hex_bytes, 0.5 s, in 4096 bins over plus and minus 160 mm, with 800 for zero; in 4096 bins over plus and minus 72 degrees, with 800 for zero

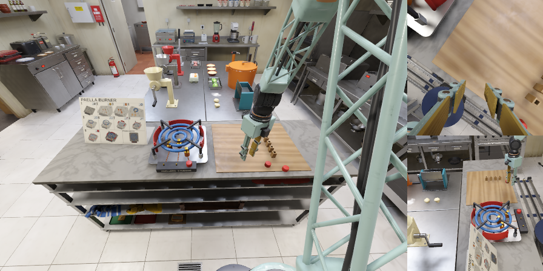R 236 612 538, -2 100 0, 87 2 50, 50. Camera 726, 0 67 75, 100 0 0

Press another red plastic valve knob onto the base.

585CDD91F8007FD7D4B69
